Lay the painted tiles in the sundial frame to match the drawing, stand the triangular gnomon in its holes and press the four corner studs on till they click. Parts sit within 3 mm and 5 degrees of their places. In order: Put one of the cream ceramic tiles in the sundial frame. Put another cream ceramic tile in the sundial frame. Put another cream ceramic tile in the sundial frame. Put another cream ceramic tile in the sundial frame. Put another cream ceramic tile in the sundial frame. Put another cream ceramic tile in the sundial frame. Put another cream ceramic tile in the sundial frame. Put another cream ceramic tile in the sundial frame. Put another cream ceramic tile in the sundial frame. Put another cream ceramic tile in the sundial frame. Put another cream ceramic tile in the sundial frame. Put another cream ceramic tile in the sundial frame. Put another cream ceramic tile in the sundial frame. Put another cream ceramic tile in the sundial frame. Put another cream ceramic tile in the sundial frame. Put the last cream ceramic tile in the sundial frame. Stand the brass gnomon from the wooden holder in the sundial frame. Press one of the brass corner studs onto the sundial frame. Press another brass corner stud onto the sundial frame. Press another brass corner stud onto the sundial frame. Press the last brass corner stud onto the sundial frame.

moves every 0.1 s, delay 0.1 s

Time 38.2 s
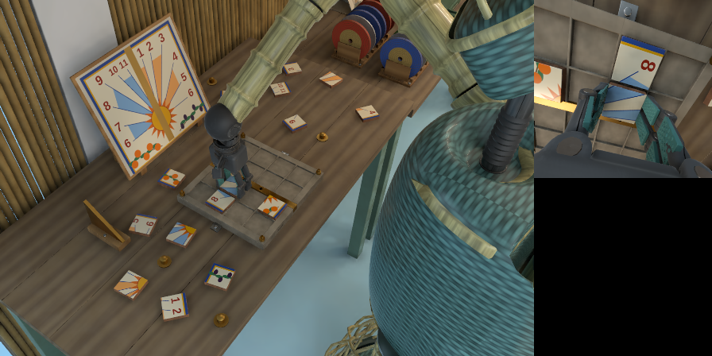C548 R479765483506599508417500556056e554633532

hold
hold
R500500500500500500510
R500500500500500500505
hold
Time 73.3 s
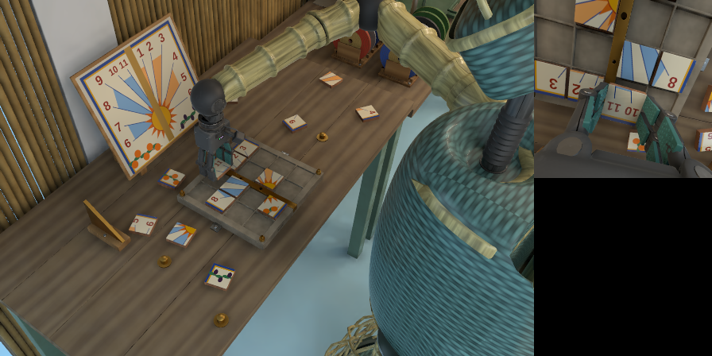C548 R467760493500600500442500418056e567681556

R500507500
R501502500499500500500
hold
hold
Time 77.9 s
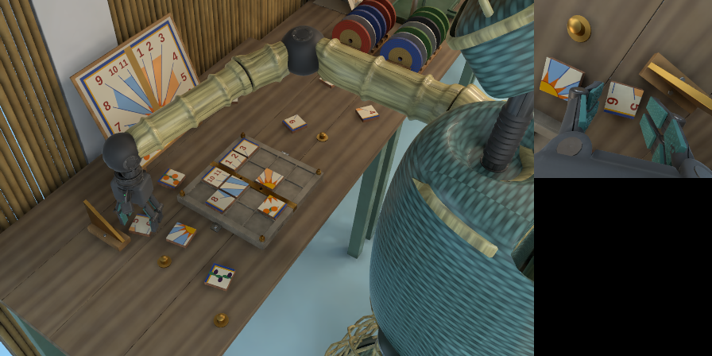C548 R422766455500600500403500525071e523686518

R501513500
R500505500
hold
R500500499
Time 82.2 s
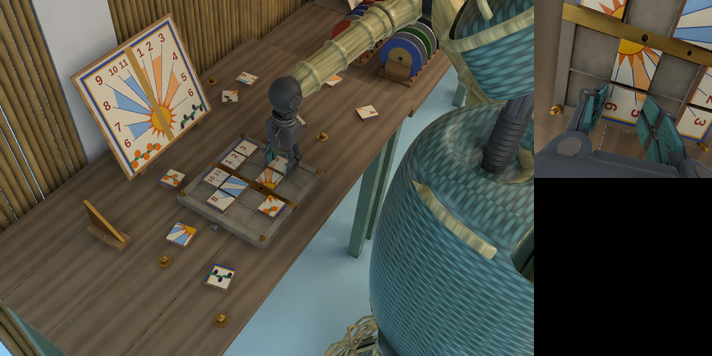C548 R511766503498600498417500556056e609678570

hold
hold
hold
R500499500
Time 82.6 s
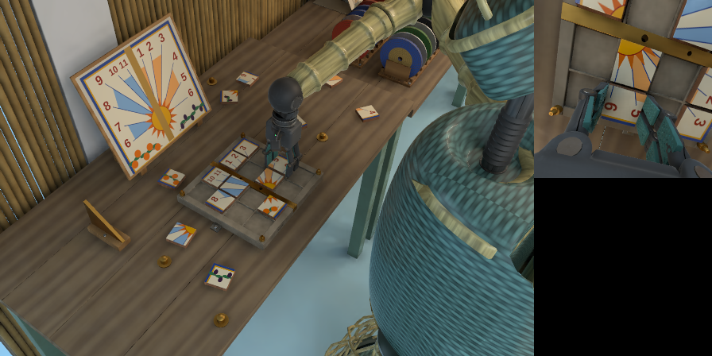C548 R511766503498600498417499556056e609678570

R499498499
hold
R500501500
hold
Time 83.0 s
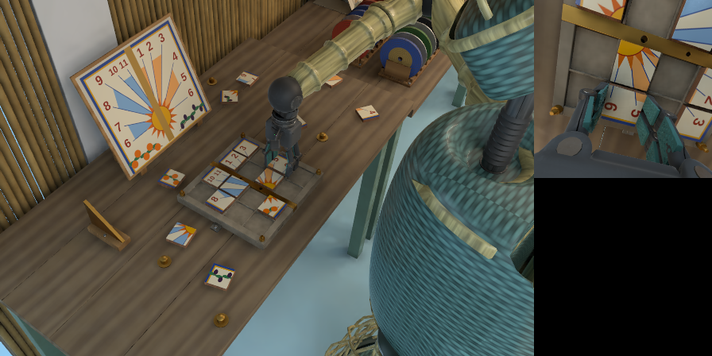C548 R511765503498600498417499556056e609678570

hold
hold
R500500499500500500505
hold
hold
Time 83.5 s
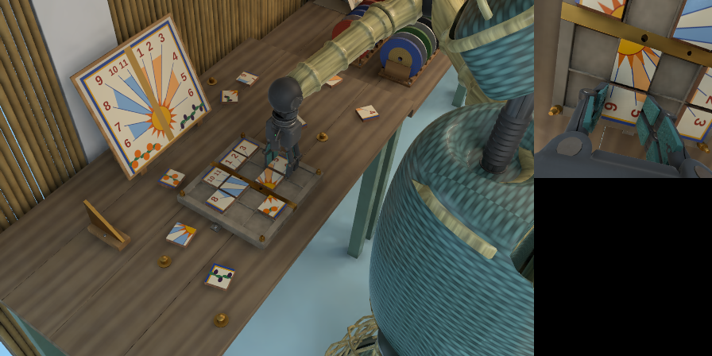C548 R511766503498600498417500556057e609678570

hold
R500496500
R500490500e504498501
R502486506
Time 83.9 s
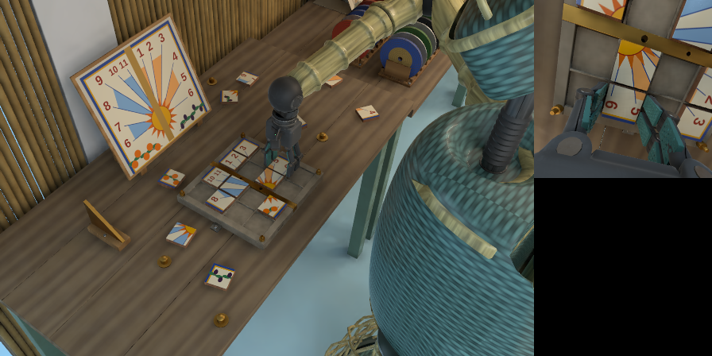C548 R511765503498600498417499556061e609678570

R507485518500501500500
R512487531500502500503e532495503
R518492541500502500500e541498503
R520496547500502499500e542501502
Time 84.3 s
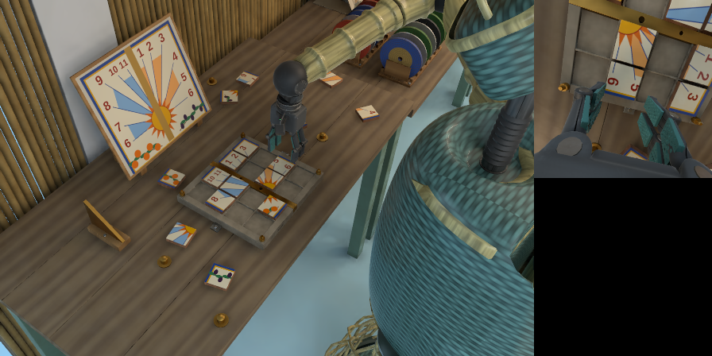C548 R515759513498600498418499558064e617675571

R520498549501503499500e541503501
R519500549501503499504e539503500
R520500549501503499500e535502498
R520500549501503499503e536503498
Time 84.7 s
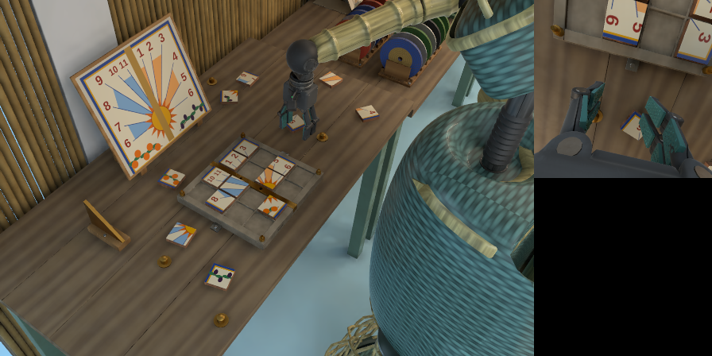C548 R524758535498600498421500561068e635676571

R520500549501503500500e533505497
R520499549501503500500e529503496
R520500549501503499500e526503496
R520500549501503499500e524501495
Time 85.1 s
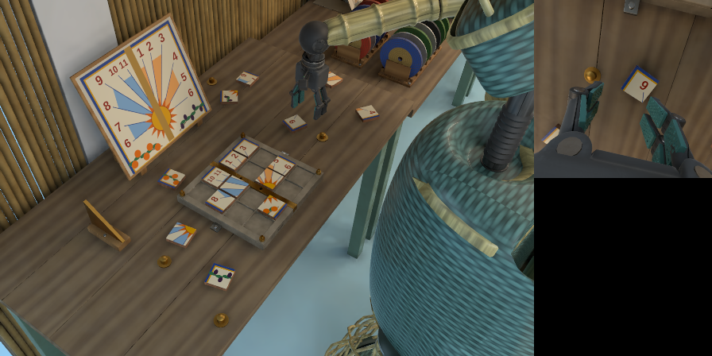C548 R533758557499600499424500565071e650678570

R520500549501503500500e522501495
R520499549501503500500e519504496
R520499548501503499500e514502497
R520502548501503499500e513504497
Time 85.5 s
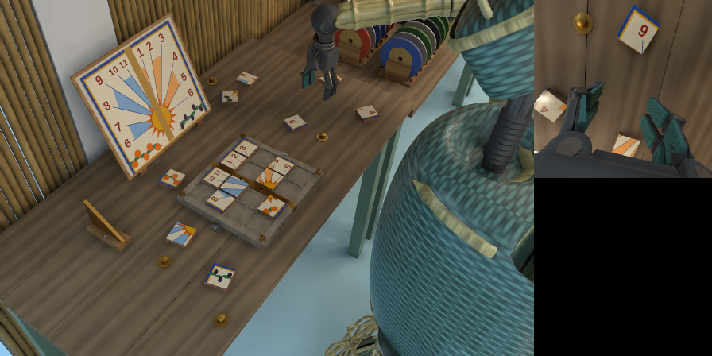C548 R542758579499600499427500568071e660679568

R519503549
R519506547502502500500
R517511541502503499500
R512514531
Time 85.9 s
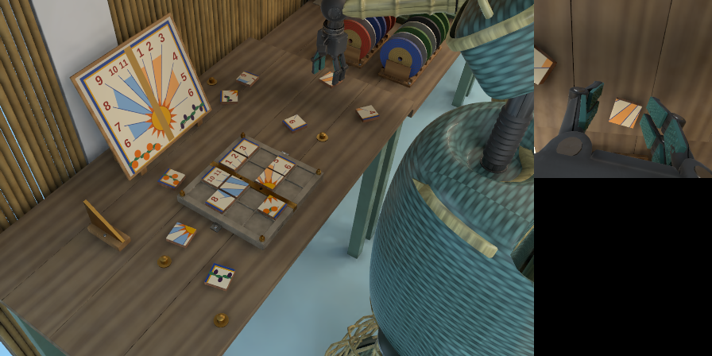C548 R550760600499600500429500571071e664680567

R507517519501501500500e499509501
R503514508501501500500
hold
R499500499
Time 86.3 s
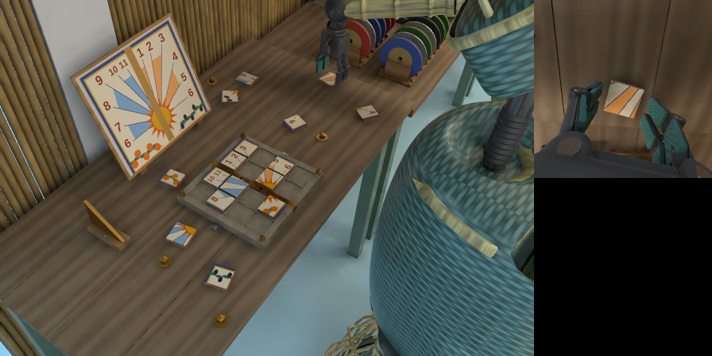C548 R553767607500600500431500572071e664683567

hold
hold
hold
R500508499
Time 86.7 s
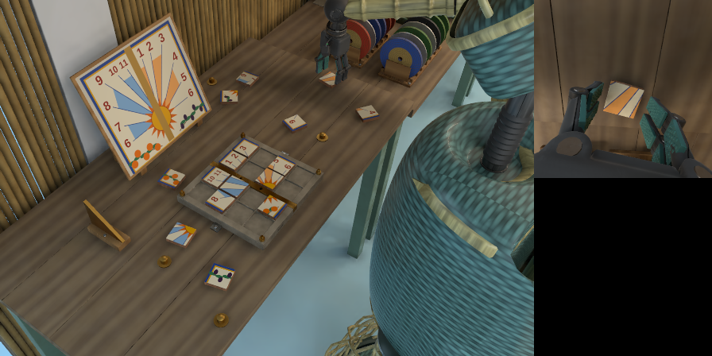C548 R553767607500600500431500572071e664683567

R500514499500500500490
R499512499
R499505500
hold
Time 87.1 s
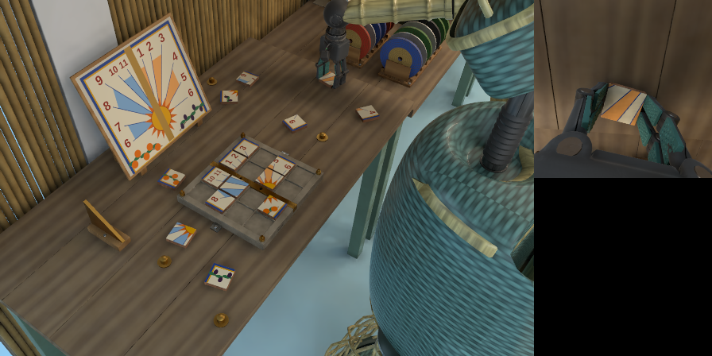C548 R553771607500600500430500572061e663684567

hold
R500499499500500500492
hold
hold
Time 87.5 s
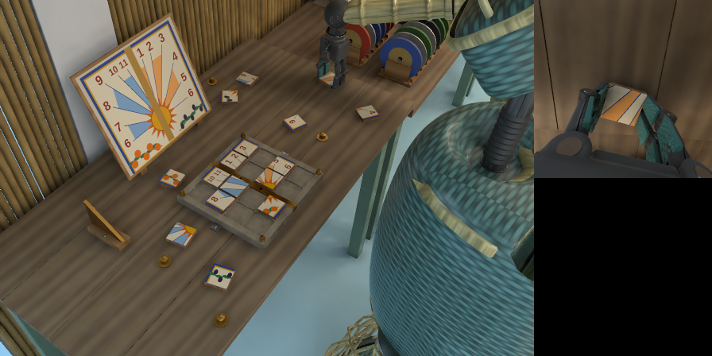C548 R553771607500600500431500572056e663684567

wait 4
R499499499
hold
hold
R500498499
hold
R500493499
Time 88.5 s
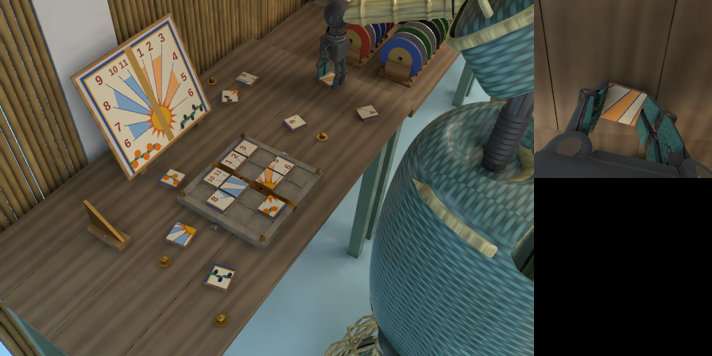C548 R553771607500600500431500572056e663684567

R499487498500499500500
R495478492500496500500
R490473483500492500500e499494500
R483475472500487500500e495495501
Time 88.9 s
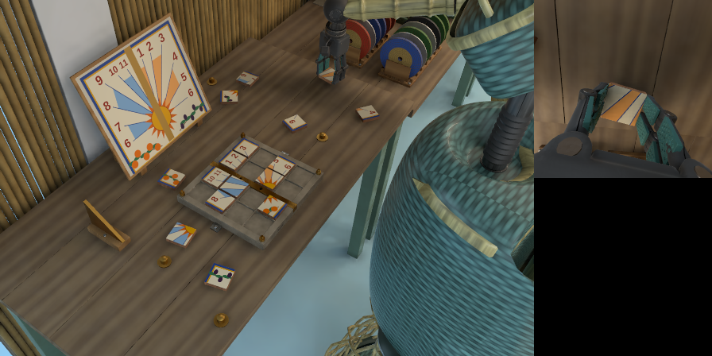C548 R552764605500600500427500569056e664682567

R478483464500483500500e491495502
R476490459500481500500e487495503
R475495458500481500500e483496504
R475497459500481500500e482496504
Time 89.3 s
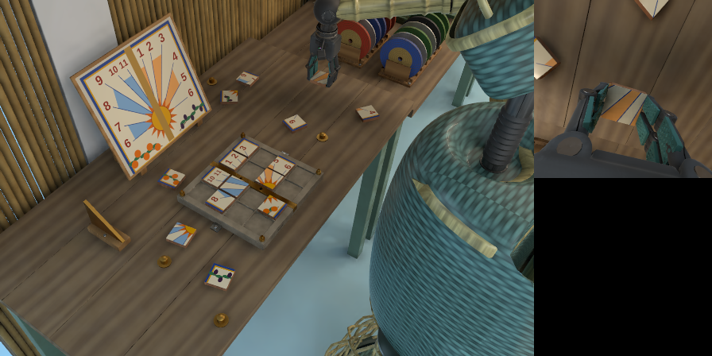C548 R543758589500600501412499548056e661680568

R476499459499481500500e480497504
R476500459499481500500e479498504
R475499459500481500500e477497504
R475499458500481500500e475498504
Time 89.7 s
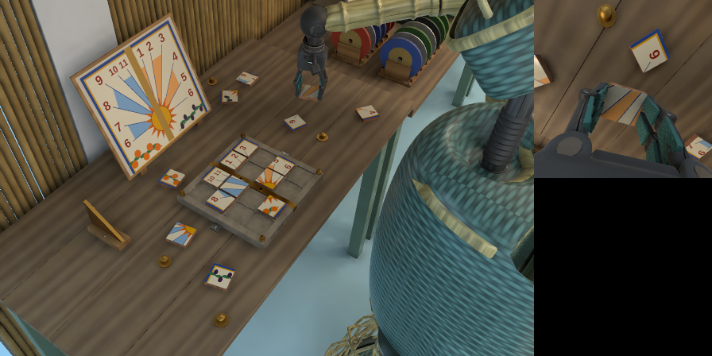C548 R532758571500600501402500521056e652678569

R476499458499481500500
R476499459499481500500
R476500459500481500500e469496502
R476500459500481500500e469501502
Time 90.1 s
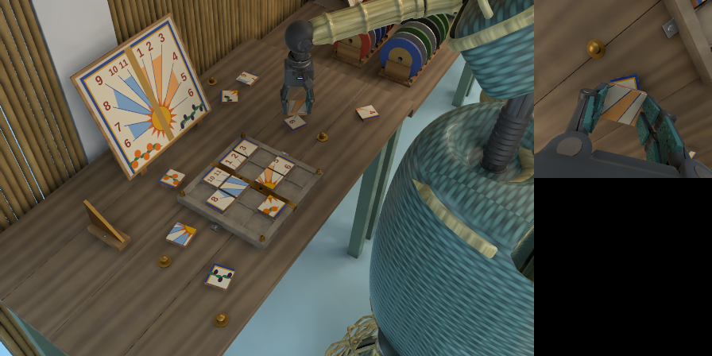C548 R521757553500600501400500491056e640676571

R475499459499481500500e467499501
R476499459499481500500e466497500
R476500459500481500500e465498499
R476499460500481501500e465500498
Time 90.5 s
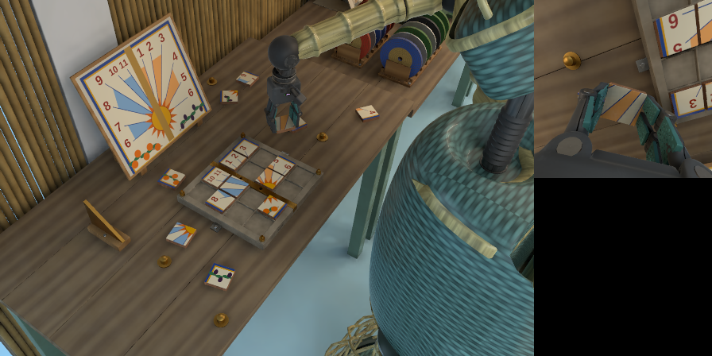C548 R511758535500600501407500462056e625676571

R475499459500480501500e464499497
R476500459500481500500e461498495
R476501459499481500500e460499493
R476501460499481500500e460501492
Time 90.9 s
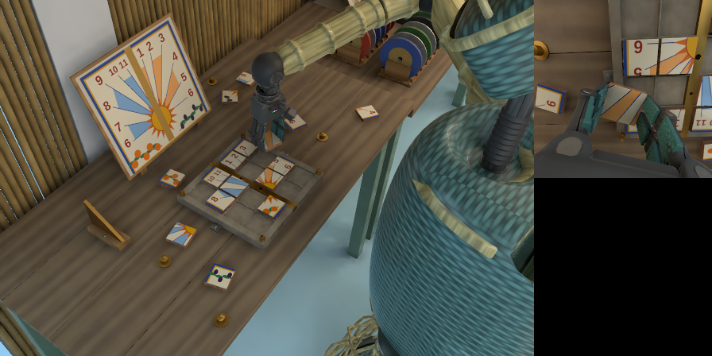C548 R500758517500600501422501437056e608675570

R477502461500482500500e460502491
R481506466500485500500e467503492
R485509474500488501500e475505493
R492510487500493501500
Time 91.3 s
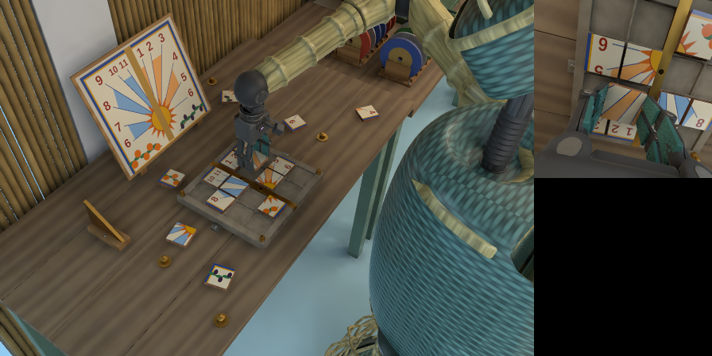C548 R491760501500600501441501419056e591676566

R498510496
R500506500
hold
hold
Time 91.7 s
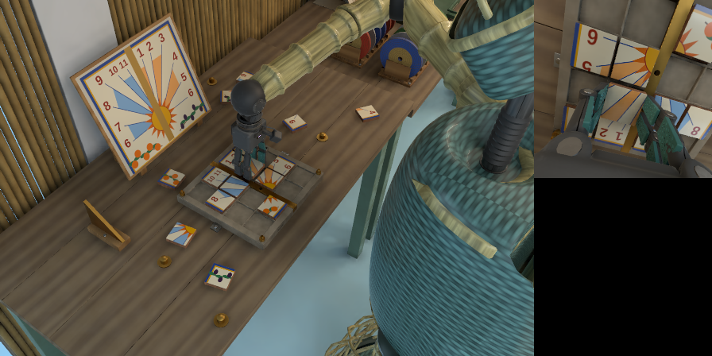C548 R490763499500600501444501417056e587677565

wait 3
R500500500
hold
hold
R500503500
R500506501
R500506500
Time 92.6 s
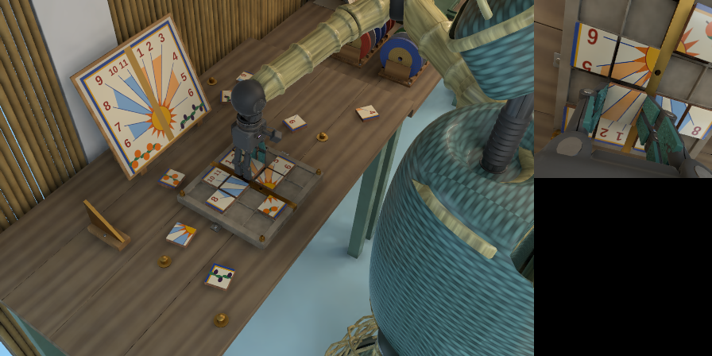C548 R490764499499600501444500417056e587678565

R500505500
hold
hold
R500501500500500499505
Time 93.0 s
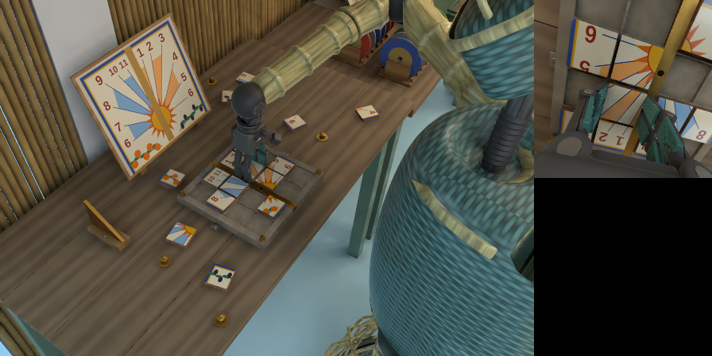C548 R490766499499600501444500417056e587678565

hold
R500501500500500500500
hold
R500499499
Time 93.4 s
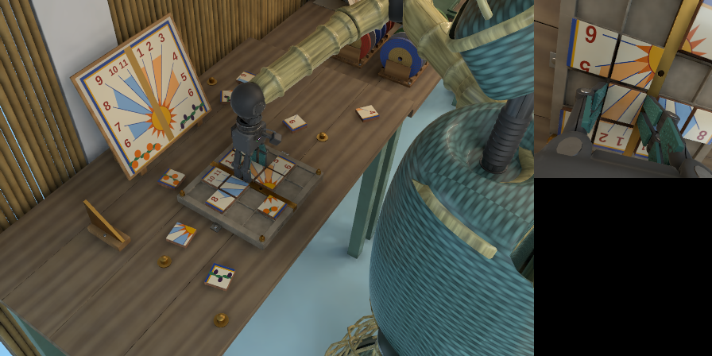C548 R490766499500600500444500417061e587679565

R500494499e502499501
R499488502500502500500e502495500
R497485511500510500500e507493502
R495485522500519500503e509493502
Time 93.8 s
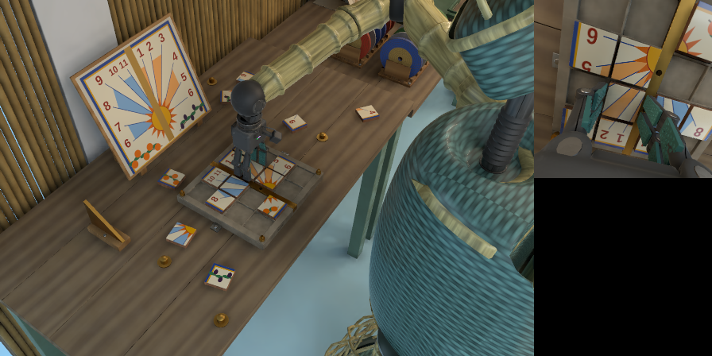C548 R490764500500600500443500418061e587678565

R492489534500528500500e512494503
R491493541500535500500e512497503
R490496544501537500500e510500503
R490498544501538500504e507500502
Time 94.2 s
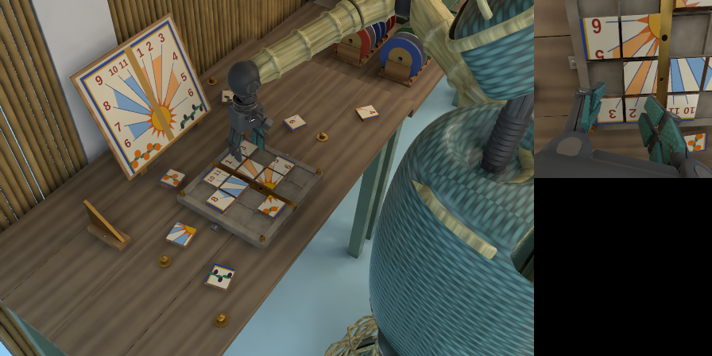C548 R487759513500600500415500447064e592675566

R490499544500538500500e507501502
R490500544500538500503e504500501
R490500545501538500500e503502501
R489500544501537500500e500500500
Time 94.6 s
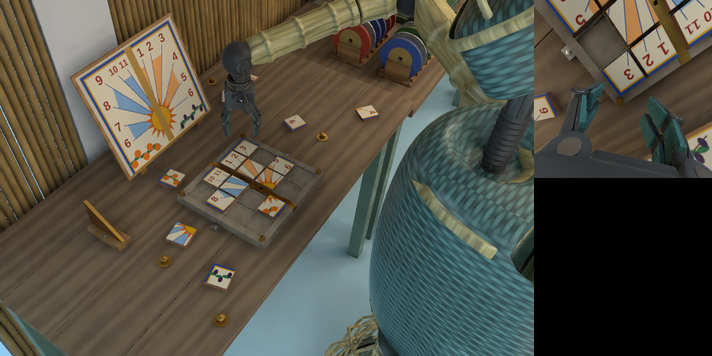C548 R482758533500600500400500503071e595676567

R489500544501538500500e500501500
R489500544501538500500e496500499
R490501544501538500500e497501499
R490501544501538501500e495503499
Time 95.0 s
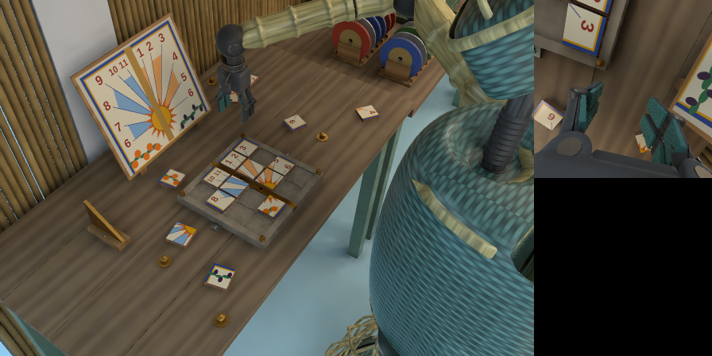C548 R477758553501600500418501557071e594676567

R490502545501538501500e491502498
R490505544501537500500e488503497
R490509540501535500500e487507497
R491514534501530500500e488511497
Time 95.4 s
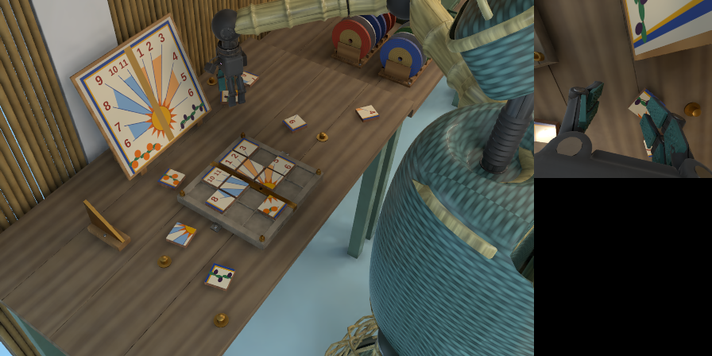C548 R473759573500600500463501593071e591678566

R495517524501520500500
R497516513501511500500
R499510504
R500503499501501501500
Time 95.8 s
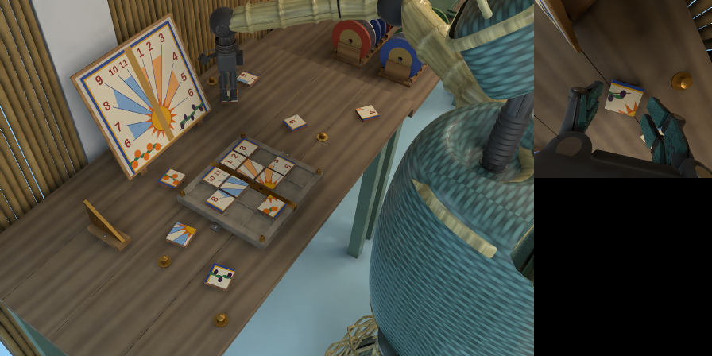C548 R470766584501600499496501600071e586682565

R500499499
hold
R499501499
R499507499500499500500
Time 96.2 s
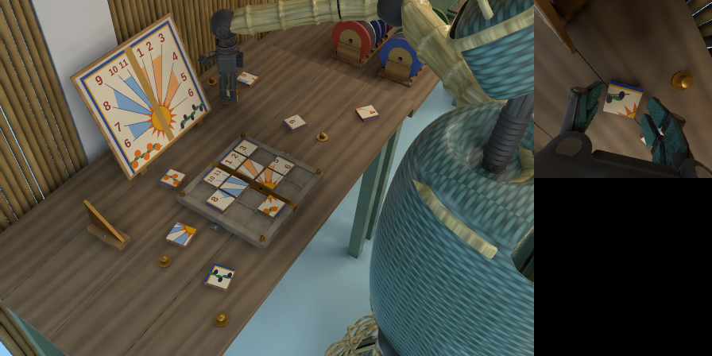C548 R470766584500600500497500600071e587682565

R499513499500498500490
R500511499
R500505500
hold
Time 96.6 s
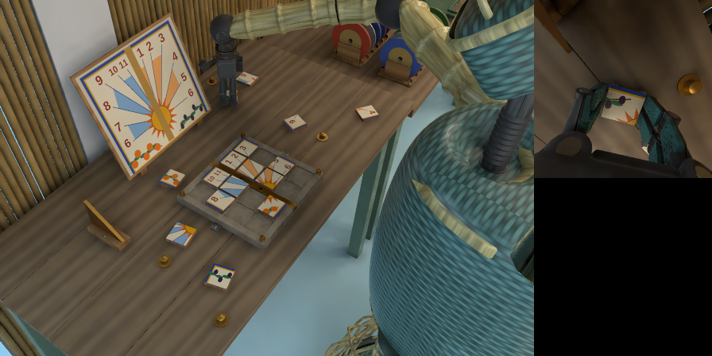C548 R470771584500600500495500600061e586684565

hold
R500499499500500500492
hold
hold
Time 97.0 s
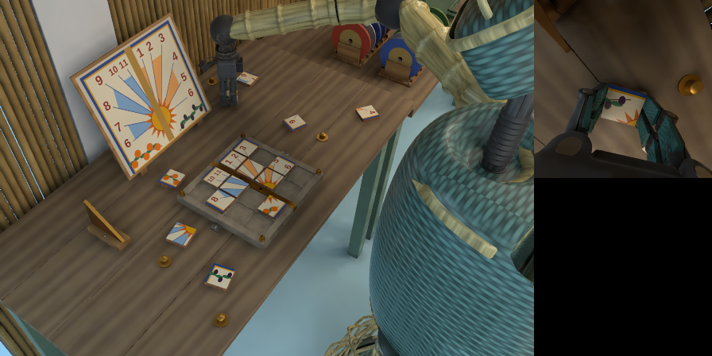C548 R470771584500600500495500600055e586684565

hold
R500494500
R501487499
R504479493501495500500e509490502
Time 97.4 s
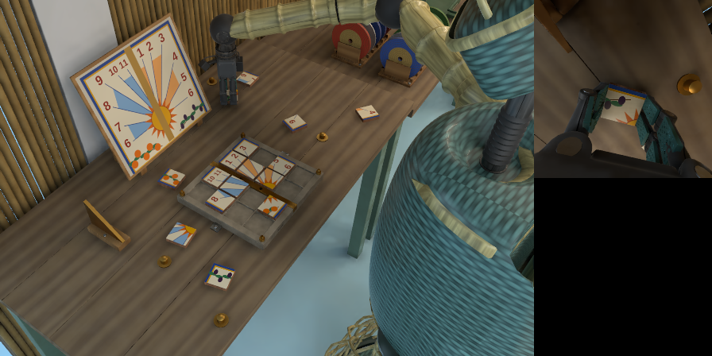C548 R470769584500600500495500600056e586684565

R509474485500489500500e514489504
R516477473500480500500e522488506
R523482463500473500500e527488507
R527489457500468499500e527490506
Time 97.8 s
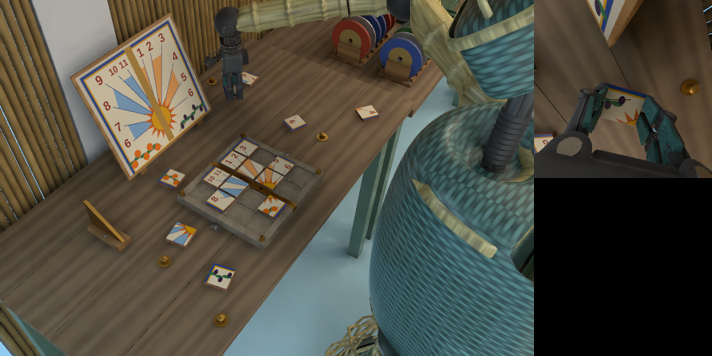C548 R476760575499600501473499596056e592679566

R528494456499467499500e525493505
R527498455499467499500e525498505
R527499455499467499500e521500504
R526500454499466499500e519498503
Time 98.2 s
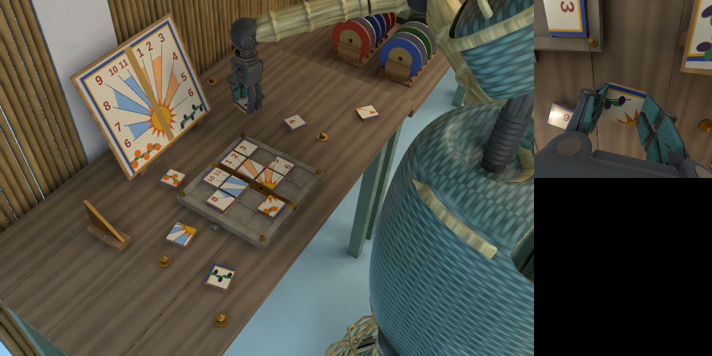C548 R488758556499600501430498572056e604675569

R525500453499466499500e515497502
R523500452499466499500e509499501
R522500451499466499500e507500501
R520500451499466499500e502498500
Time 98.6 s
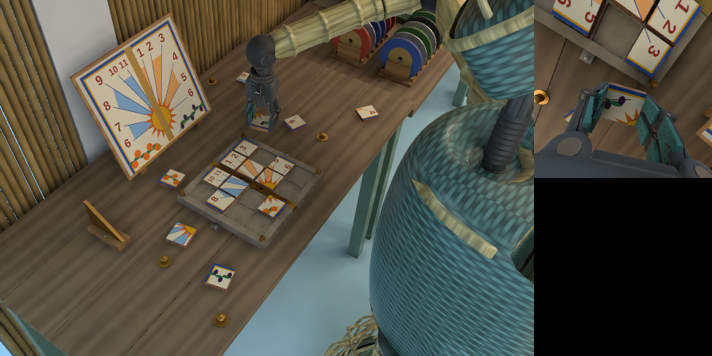C548 R498758536499600501404499528056e611674570

R518500450499466499500e499498500
R516500450499466499500e494498499
R515500449499466499500e489498498
R514500449499467499500e486499498
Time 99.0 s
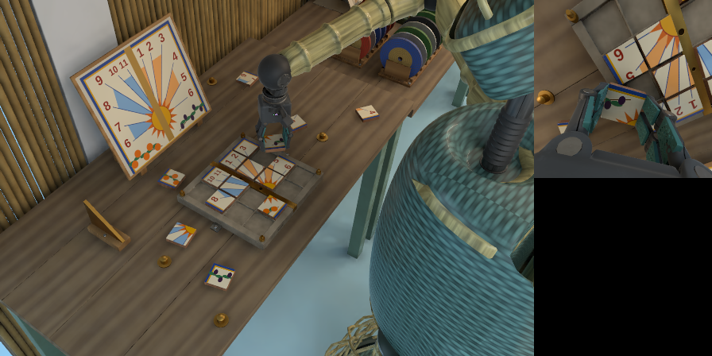C548 R506758515500600501403500477056e611674570

R513500449499467500500e483500497
R513501449499467500500e479501496
R513503451499469499500e477502496
R510506460499474499500
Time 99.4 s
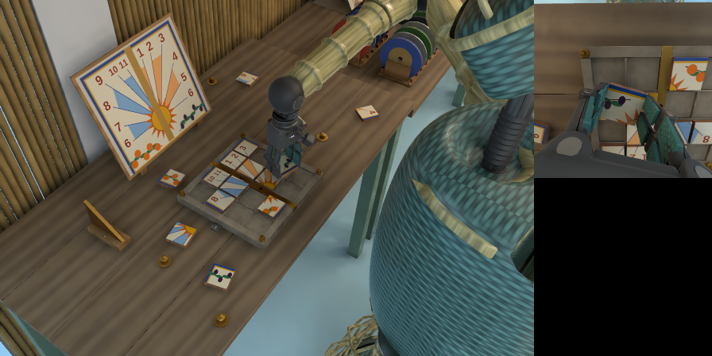C548 R513758493500600501426500433056e603673569

R507508471499481500500
R504510484499489500500
R501511495
R500507499500500500500e498507500
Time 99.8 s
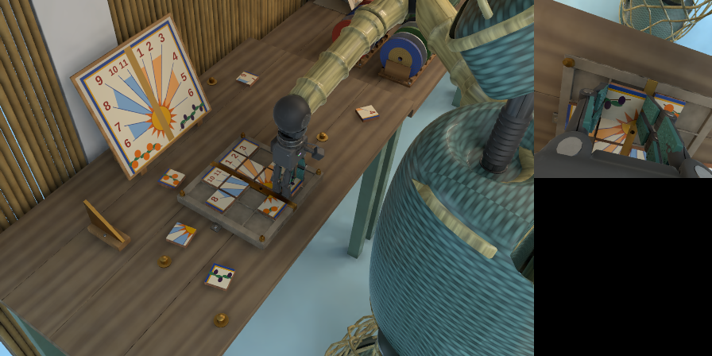C548 R515762482500600500445500417056e596674567

R500502500
hold
hold
R500505500
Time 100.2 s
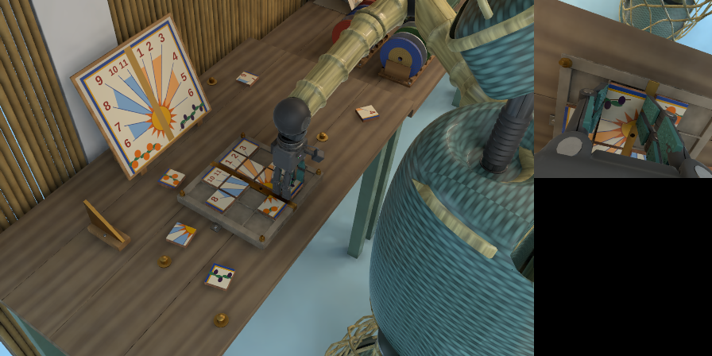C548 R515764482500600500444500417056e595676567

R500509500
R500507500
hold
hold
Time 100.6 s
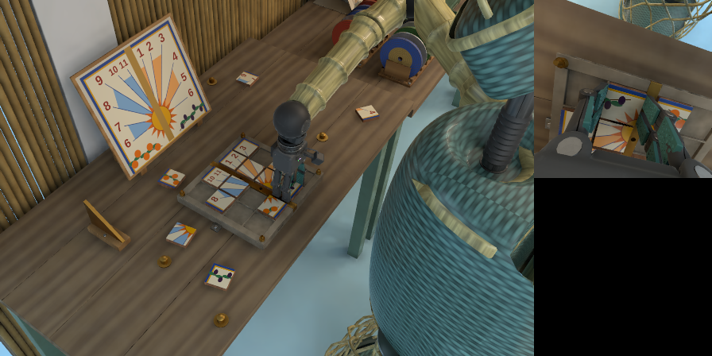C548 R515766482500600500444500417056e595677567

R500500500500500500505
hold
hold
R499500499
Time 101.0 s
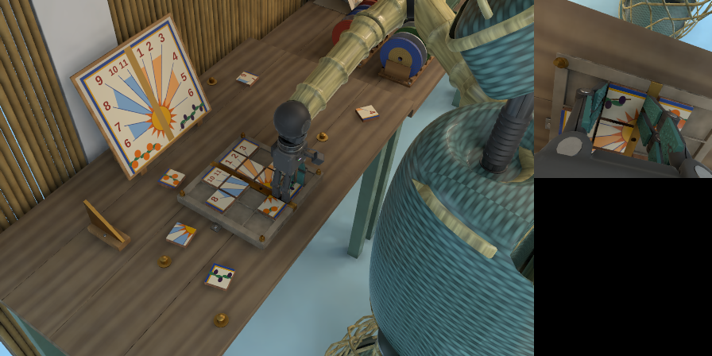C548 R516766482500600500444500417061e595677567

R499497499
R500491500
R501485506500505500500e510494502
R502484518500515500500e520493504
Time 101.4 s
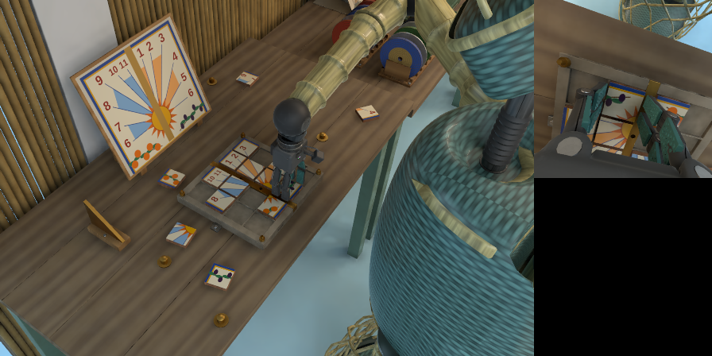C548 R515763483500600500443500418061e595675567

R503487531500525500503e528495505
R504491541500533500500e535497506
R505495547500537500505e539500506
R505497548500538500500e538501505
